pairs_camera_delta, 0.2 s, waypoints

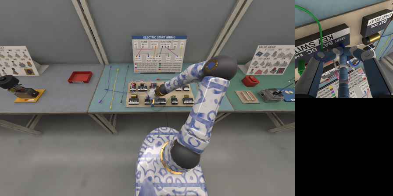R 11 -2 856, -40 22 89, -66 -74 -12, 1, tips 0 -9 147, 8 2 144, -7 3 145. Base. Head 0 55. Camera 771, 0 -57 -82

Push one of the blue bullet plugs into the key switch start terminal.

position x=+1 y=+5 z=+7 rotation rx=-0.2 ry=+0.3 rz=-0.1 grip=+2 thumb thumb_x=+0 thumb_y=+1 thumb_z=-1 index index_x=-17 index_y=-7 index_z=-11 middle middle_x=+17 middle_y=-7 middle_z=-11 | base forward=+0 left=+0 turn_left=+0.0
